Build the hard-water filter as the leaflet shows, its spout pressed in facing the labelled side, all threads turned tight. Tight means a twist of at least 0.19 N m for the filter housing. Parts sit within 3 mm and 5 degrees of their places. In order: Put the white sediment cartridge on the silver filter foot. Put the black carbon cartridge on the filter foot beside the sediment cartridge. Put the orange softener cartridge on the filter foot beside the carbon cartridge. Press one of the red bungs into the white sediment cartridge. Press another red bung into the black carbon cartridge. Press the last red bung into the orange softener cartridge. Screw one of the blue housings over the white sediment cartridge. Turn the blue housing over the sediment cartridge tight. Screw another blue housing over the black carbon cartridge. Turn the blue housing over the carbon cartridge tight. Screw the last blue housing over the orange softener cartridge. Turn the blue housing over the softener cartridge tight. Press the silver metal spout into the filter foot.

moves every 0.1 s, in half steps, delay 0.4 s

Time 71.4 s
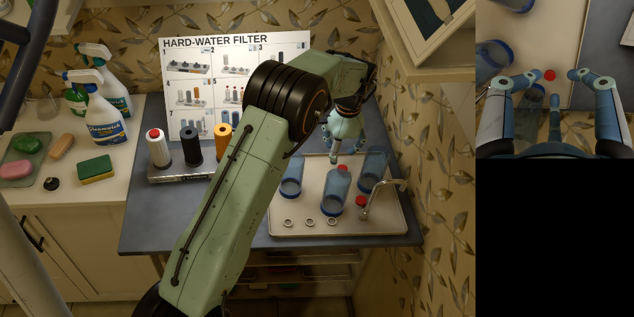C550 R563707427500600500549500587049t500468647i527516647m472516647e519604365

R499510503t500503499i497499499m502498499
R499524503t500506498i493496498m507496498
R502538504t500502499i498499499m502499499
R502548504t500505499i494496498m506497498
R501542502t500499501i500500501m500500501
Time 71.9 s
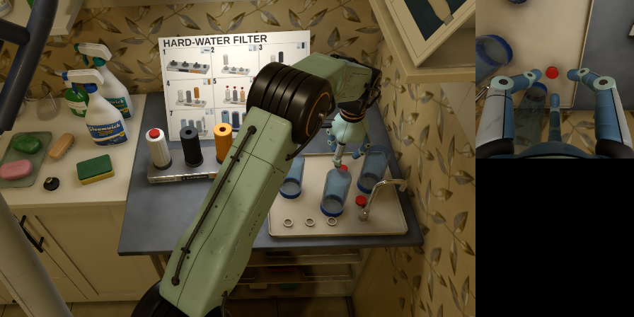C550 R564709426500600500549500587048t500468647i527516647m472516646e519604365

R500530500t500503499i495497499m505497499
R499514498t500498501i504502502m497501502
hold
R500500500
hold
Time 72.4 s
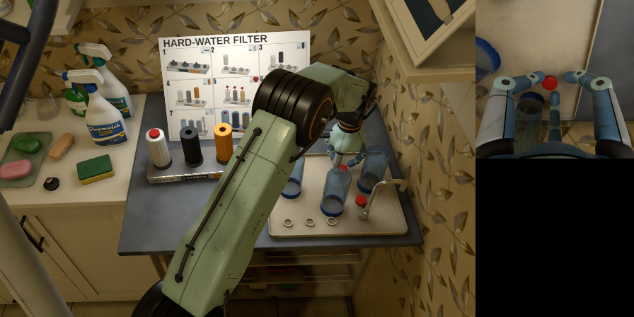C550 R564720427500600500549500587037t500472646i522512645m477513645e521610368

Rt500505500i496498500m505497500
Rt500510500m509495500
R501500502t500507500i495498500m505498500
Rt500504500i495498500m505498500
Rt500498500i496497500m500500499
Rt500503499i498498499m504497498
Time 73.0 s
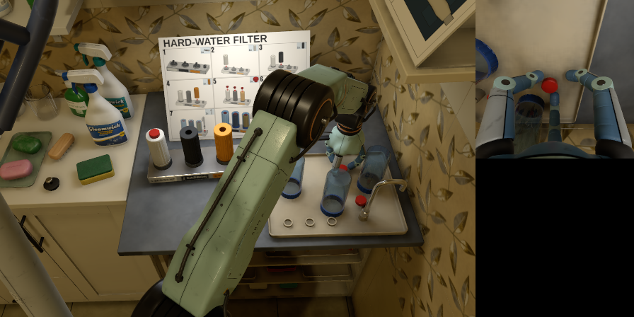C550 R564720427500600500549500587041t500472646i525514647m475514647e521610368

Rt500507497i494496497m509494496
Rt500512495i490494494m513491494
Rt500512495i489494494m513490493
Rm511488494
R498498501t500511496i495498498
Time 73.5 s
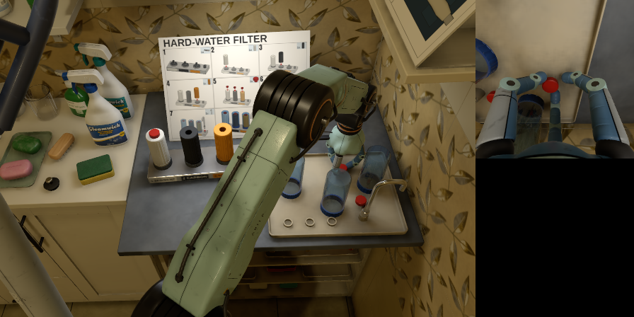C550 R564720427500600500549500587029t500477647i518510647m480512647e521611368

R494486501t500510496i498499499m508489495
R488472503t500508497i500500501m506489496
R471454510
R454442516i499499499m505489496
R437434522m506489496
